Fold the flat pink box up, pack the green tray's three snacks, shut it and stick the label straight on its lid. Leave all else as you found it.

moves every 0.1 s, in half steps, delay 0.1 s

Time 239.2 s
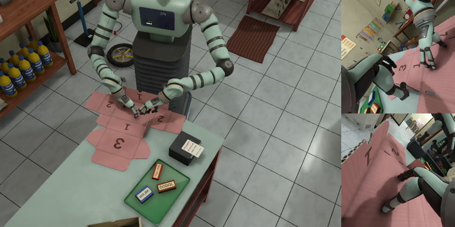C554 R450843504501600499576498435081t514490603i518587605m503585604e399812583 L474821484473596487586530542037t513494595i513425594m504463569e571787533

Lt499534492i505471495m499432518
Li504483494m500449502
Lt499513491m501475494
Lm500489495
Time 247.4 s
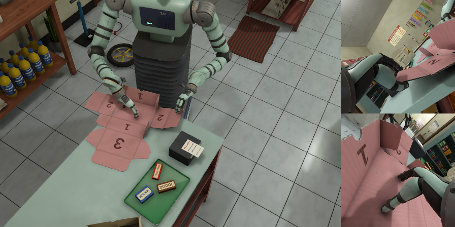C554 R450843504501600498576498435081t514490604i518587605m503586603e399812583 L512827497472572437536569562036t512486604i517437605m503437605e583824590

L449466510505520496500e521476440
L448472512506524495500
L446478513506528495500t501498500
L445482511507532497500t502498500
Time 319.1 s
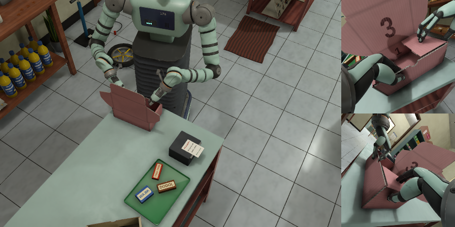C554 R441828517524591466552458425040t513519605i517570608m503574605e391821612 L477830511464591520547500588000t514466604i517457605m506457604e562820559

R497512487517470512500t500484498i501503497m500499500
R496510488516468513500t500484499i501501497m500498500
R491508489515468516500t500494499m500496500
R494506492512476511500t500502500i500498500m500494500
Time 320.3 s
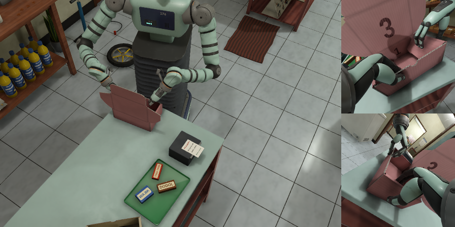C554 R439832514514598490581483443041t513514604i518567605m504570605e382807593 L477830511463591520547500588000t514466604i517457605m506457604e562820559

R504516489510488512500t500499500i500499500m500499500
R507526492509490514500t500505500i500496500m500498500
R508534494509490514500
R508536494510490515500t501507500i500495500m500498500e524502475
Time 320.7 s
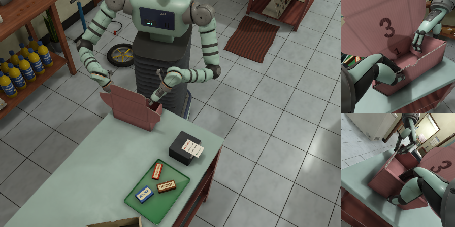C554 R440838512505600498586494450037t513517604i518565605m504568605e385805587 L477830511464591520547500588000t514466604i517457605m506457604e562820559

R505526496507494512500t500505499i500495499m500497499
R498512501502498506500t501506499i500495499m500497499
R497504503t500508499i500495500m500497500
R497502503t501508499i500495500m500497500
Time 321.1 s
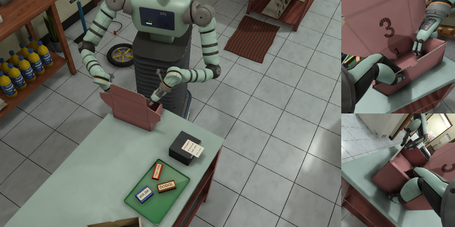C554 R440841512500600501588501453030t513520604i518561605m504565604e387805585 L477830511464591520547500588000t514466604i517457605m506457604e562820559

R494500502t500508498i500494499m500497500
R494500502t501509498i499491498m500496499
R494500502t500509498i499490498m500495499
R494500502t500510498i499490498
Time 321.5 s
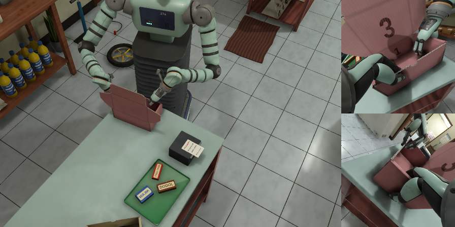C554 R439841512500600501588500453026t513523603i518561605m504563605e386805585 L477830511463591520547500588000t514466604i517457605m506457604e562820559

R493500503t500510498i500489498m500495499
R493500503t501511497i500488498
Rt501511497i500487497m500494499
Rt501511497
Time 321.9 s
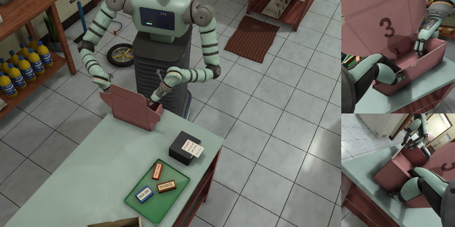C554 R438841512500600501588500453022t513526603i518559605m504561604e386805586 L477830511463591520547500588000t515466604i517457605m506457604e562820559

Rt501513496i499486497m500493499
Rt501514496i499486497
R498498501t501515495i499486497m500494499
Rt501517494i500486496m500494498
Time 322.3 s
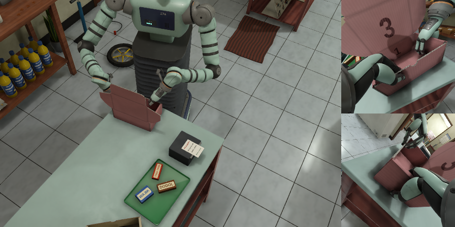C554 R438841513500600501588501452013t513529603i517553604m504556604e386805586 L477830511464591520547500588000t514466604i517457605m506457604e562820559

Rt501512496i500491497m500497499
R502498499497500497500t500502499i500499499m500501500
R503498497498500494500t500498500i500503500m500503501
R504500499498500494500t500497500i500504501m500504501
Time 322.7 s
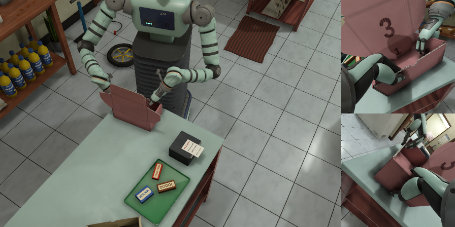C554 R438841513502600500588498452014t513528603i518553604m504555604e386806587 L477830511464591520547500588000t514466604i517457605m506457604e562820559

R504500499497500493500t499496501i500504501m500499501
R498498501495500491500i500503501m500497501
R493498503494500489500t500498501
R491498505493500488500m500496500
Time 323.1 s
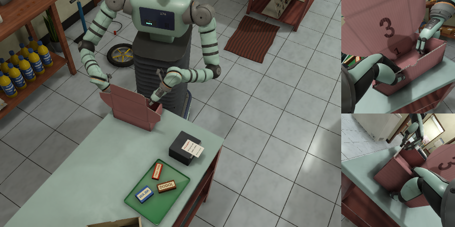C554 R438841513510599495587489453020t513523604i518557605m504554605e386808590 L477830511463591520547500588000t515466604i517457605m506457604e562820559

R491500505494500489500m500495500
R494500502
Rt500501500i500499500m499500500
Rt501515496i500490498m500496498
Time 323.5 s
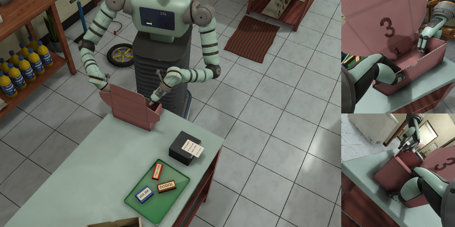C554 R438841513513599494587486453019t513523604i518557605m504552606e385809592 L477830511463591520547500588000t515466604i518457605m506457604e562820559

Rt503527489i499482494m500492495
Rt504532484i499479491m501489494
Rt504529485i499484492m500489494
Rt504529485i500485493m500489495
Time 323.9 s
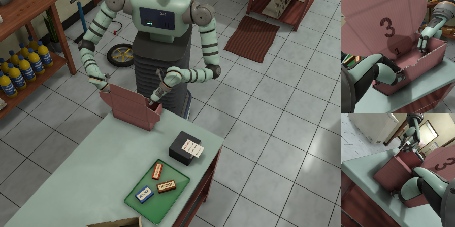C554 R437841513512599494587487453004t513530603i516546602m504547603e385809592 L477830511463591520547500588000t515466604i518457605m506457604e562820559

Ri501488495m500492497
R497502500502500499500t502514495i501494498m501497499
R499502498503500503500t500499500i499500500m501500500
R502502499503502507500i498501500m500501500
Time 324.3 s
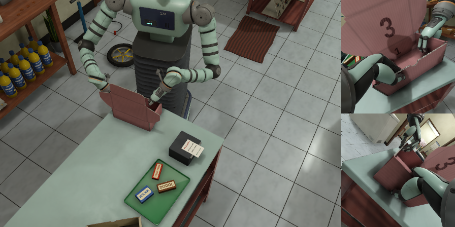C554 R437841513509599495588490453005t513529603i517547603m504548603e385808590 L477830511463591520547500588000t515466604i518457605m506457604e562820559

R503502497506500508500t499498500i500504501m500503501
Rt501513497i501498500m500499500
R500500500498500494500t503526490i501489496m500494498
R497498503494500489500t504533483i500482492m500490496
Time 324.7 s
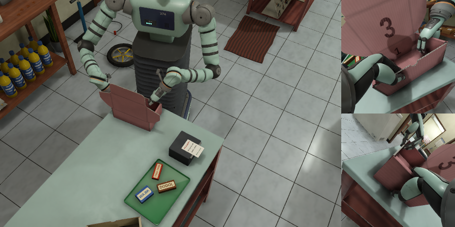C554 R437842513507600497588492453005t513530603i517547603m504549604e385807589 L477830511463591520547500588000t515466604i518457605m506457604e562820559

R497498503493500488500i499484492
R497498503494502489500t504531483m500491496
hold
Rt505532482i497486493
